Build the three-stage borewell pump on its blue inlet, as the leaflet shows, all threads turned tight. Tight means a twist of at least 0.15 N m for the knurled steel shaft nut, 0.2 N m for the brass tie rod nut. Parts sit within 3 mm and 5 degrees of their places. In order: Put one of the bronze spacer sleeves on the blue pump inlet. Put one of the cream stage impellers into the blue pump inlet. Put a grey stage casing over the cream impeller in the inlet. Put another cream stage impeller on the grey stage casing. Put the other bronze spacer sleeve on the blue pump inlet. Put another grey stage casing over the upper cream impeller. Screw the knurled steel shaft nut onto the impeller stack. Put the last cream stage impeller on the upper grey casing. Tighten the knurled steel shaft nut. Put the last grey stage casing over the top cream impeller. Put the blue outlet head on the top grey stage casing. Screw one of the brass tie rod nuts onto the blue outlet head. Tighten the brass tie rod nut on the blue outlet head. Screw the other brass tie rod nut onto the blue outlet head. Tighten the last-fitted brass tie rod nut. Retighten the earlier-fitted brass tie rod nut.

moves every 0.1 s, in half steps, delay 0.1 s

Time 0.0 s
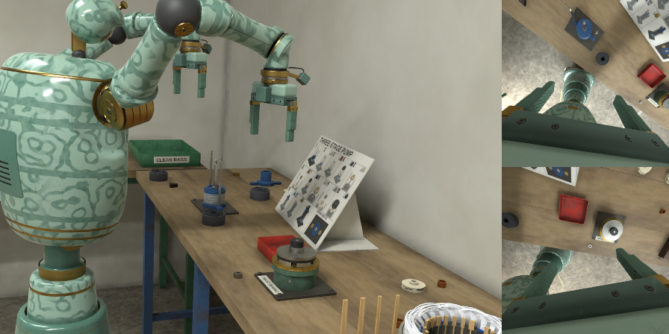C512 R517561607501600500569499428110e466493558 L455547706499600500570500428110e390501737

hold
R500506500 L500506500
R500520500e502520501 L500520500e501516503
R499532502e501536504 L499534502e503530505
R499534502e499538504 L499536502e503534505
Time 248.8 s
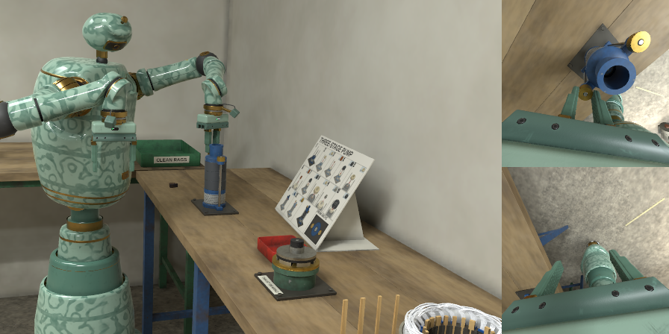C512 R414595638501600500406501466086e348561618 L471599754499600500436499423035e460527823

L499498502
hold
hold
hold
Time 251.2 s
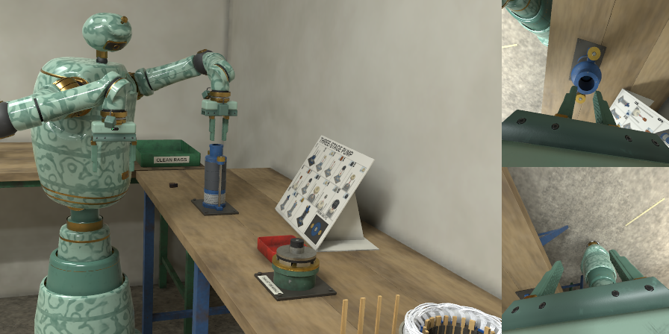C512 R414595638501600500406501466086e348561618 L477586737499600500582501557031e459526807

L509498480500392500500
L507498479500392500500
L507500479500392500500
L507500479500394500500
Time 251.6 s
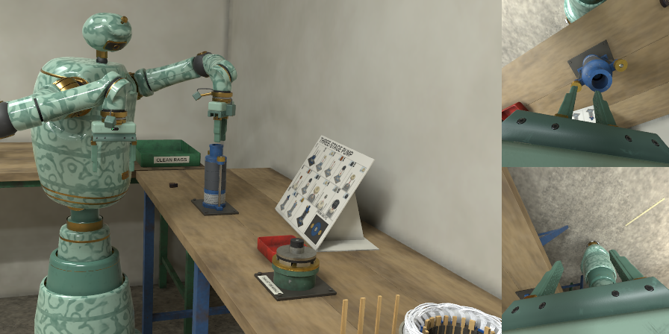C512 R414595638501600500406501466086e348561618 L479586732499600500514501599031e459527802

L509500480500398500500
L508502482500406500500
L504514487500430500500
L500528492500456500500
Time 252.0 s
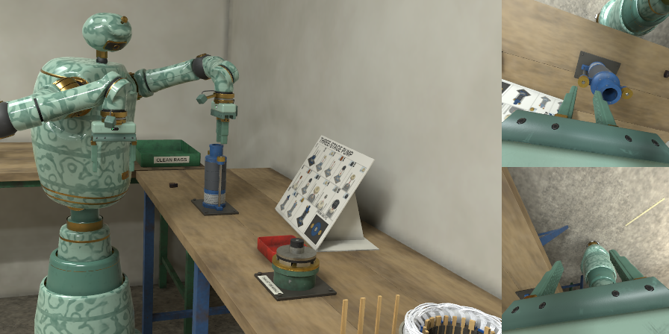C512 R414595638501600500406501466086e348561618 L481588728499600499447500585031e459530798

L501536496500478500500
L500536500
L499522502
hold
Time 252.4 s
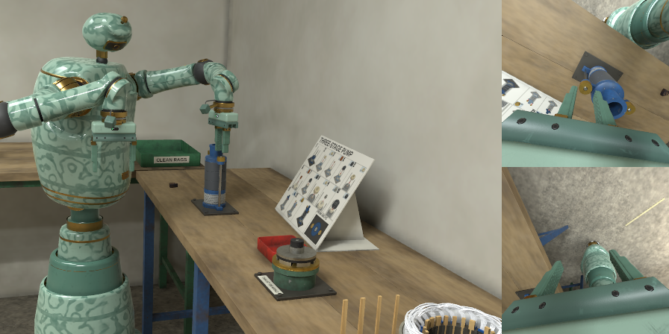C512 R414595638501600500406501466086e348561618 L481594727499600499441500581031e461534797

hold
L498500499
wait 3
L498508499
L498518499501500498500
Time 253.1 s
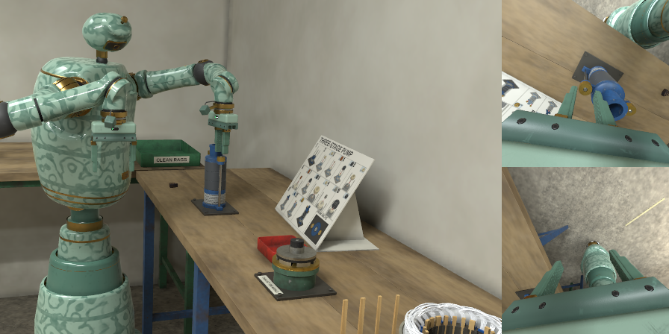C512 R414595638501600500406501466086e348561618 L481595727499600499442500581031e461534797

L498522499
L500520500
L499512502
hold
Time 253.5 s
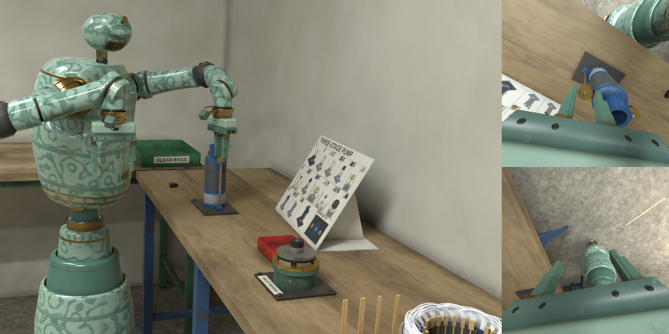C512 R414595638501600500406501466086e348561618 L481599727500600500442500581031e461537797

hold
L498500499500500500469
hold
hold
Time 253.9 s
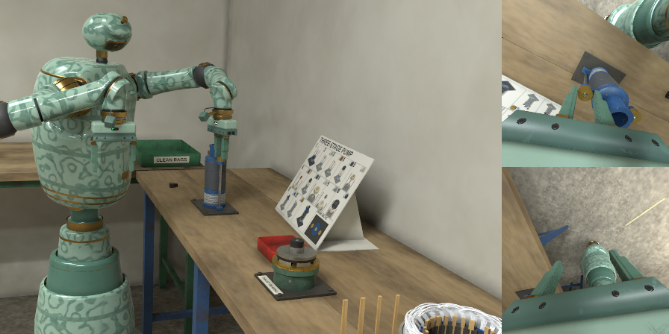C512 R414595638501600500406501466086e348561618 L481599727500600500442500581025e461537797

hold
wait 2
L500500500500546500500
L500500500500590500500
L500500500500606500500
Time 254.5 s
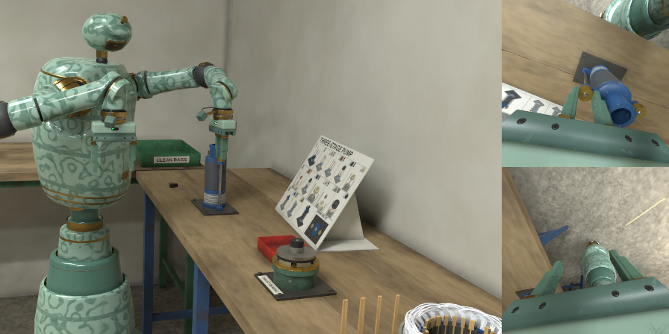C512 R414595638501600500406501466086e348561618 L481599727500600499471500596025e461536797

L500500500500608500500
L500500500501608498500
L500498500501608498500
L500498500501610498500
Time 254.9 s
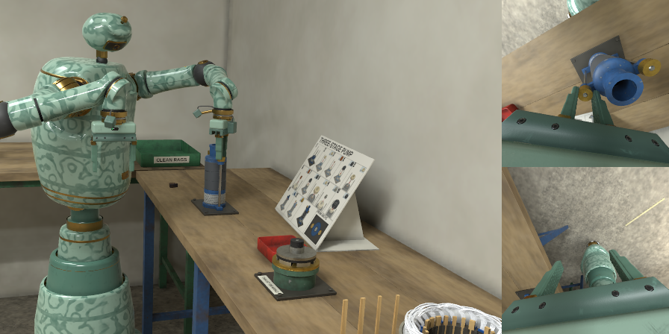C512 R414595638501600500406501466086e348561618 L481600727500600500549501587025e461534797

L498498499500610500500
L498498499500608500500
L499498497498610499500
L499498497498610499500
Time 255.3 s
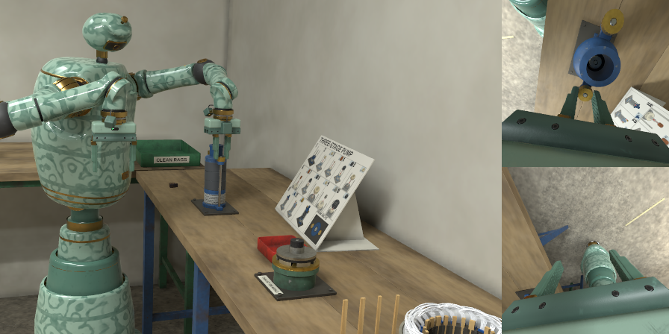C512 R414595638501600500406501466086e348561618 L481600727500600500599500514024e460533796

L498498499500608500500
L497498501500608500500
L497498501500610500500
L499498502500610500500
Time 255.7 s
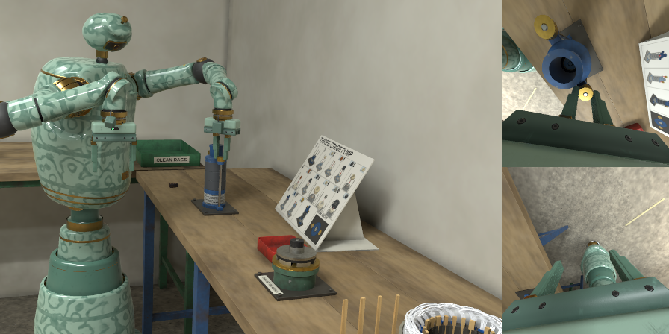C512 R414595638501600500406501466086e348561618 L481599727499600500579500439026e460532796

L498498499500610500500
L500500500500610500500
L500500500500610500500
L502500501498610499500
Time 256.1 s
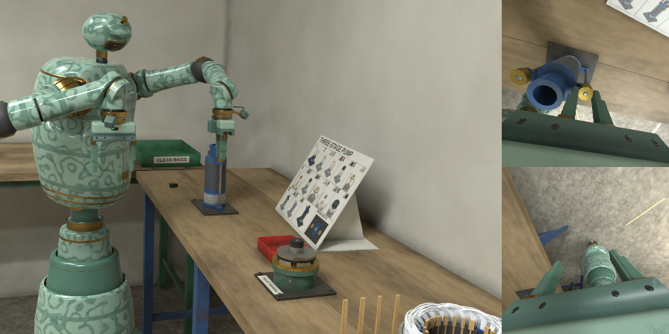C512 R414595638501600500406501466086e348561618 L480599727499600500520500402026e459532795

L500500500498604499500
L500498500500564500500
L500498500500524500500
hold
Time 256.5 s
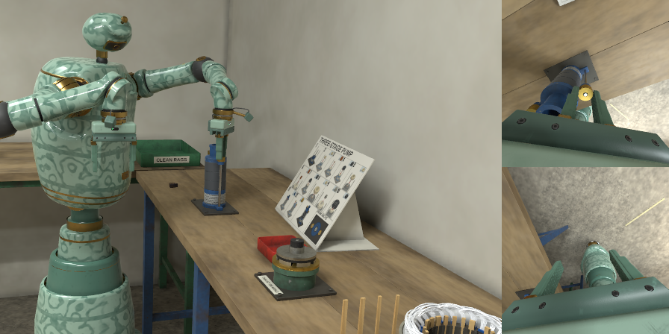C512 R414595638501600500406501466086e348561618 L481600727499600500471500404024e459531795

hold
L498498499500498500510
L498498499500498500507
hold
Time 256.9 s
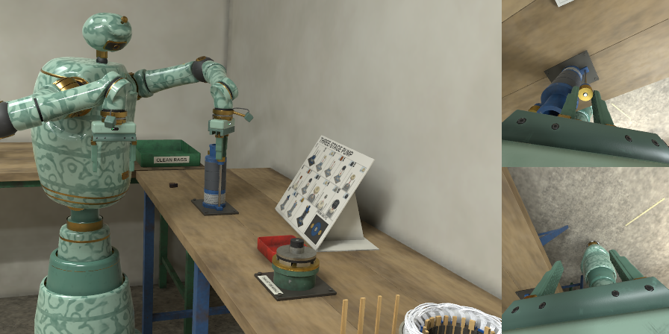C512 R414595638501600500406501466086e348561618 L481599727499600500471500404031e459531795

hold
hold
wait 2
L500484500
L499464502
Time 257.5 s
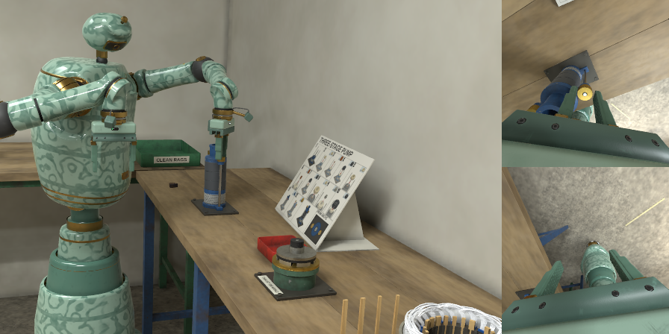C512 R414595638501600500406501466086e348561618 L481597727499600500471500404031e459531795

L499442504501500498500
L497430510501500498517
L491442535
L484460564
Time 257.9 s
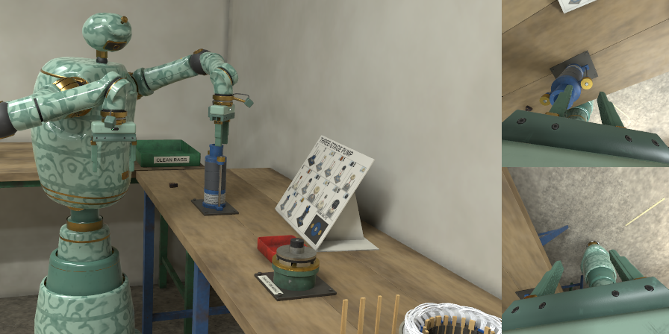C512 R414595637501600500406501466086e348561618 L480586730500600500471500404048e457523799

L479468588
L476470597
L475470599
L475472593
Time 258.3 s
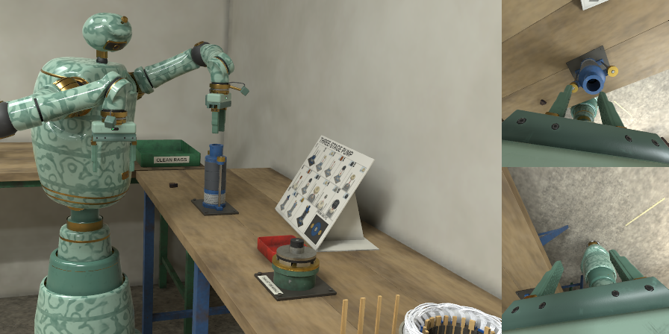C512 R414595638501600500406501466086e348561618 L475579750500600500471500404048e455517820

L480480571
L488488546
L495494522
hold
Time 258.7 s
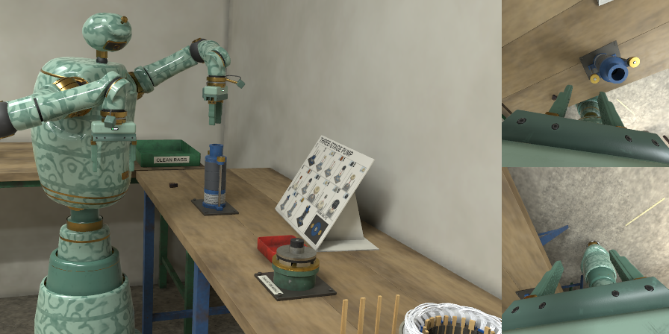C512 R414595638501600500406501466086e348561618 L473576761500600500471500404048e452515831

hold
hold
hold
hold
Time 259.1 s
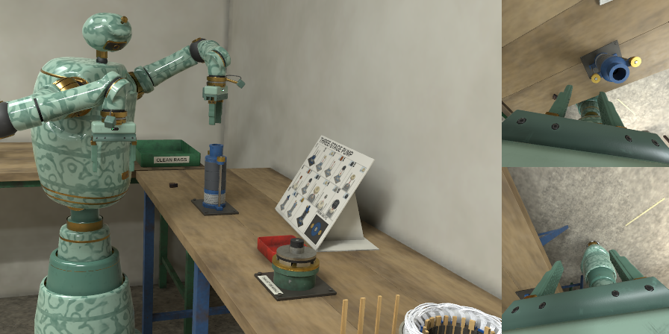C512 R414595638501600500406501466086e348561618 L473576761500600500471500404048e452515830

hold
hold
hold
hold
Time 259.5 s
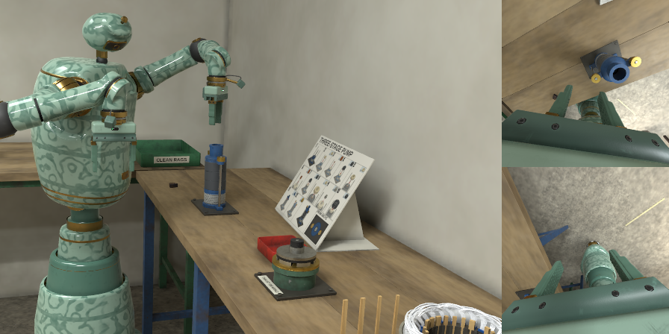C512 R414595638501600500406501466086e348561618 L473576761500600500471500404048e452515830

hold
hold
hold
hold
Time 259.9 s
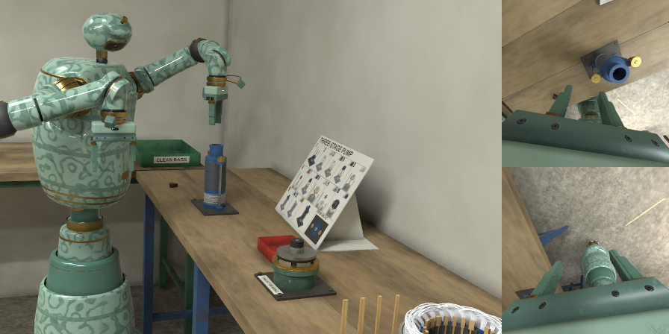C512 R414595638501600500406501466086e348561618 L473576761500600500471500404048e452515830

done
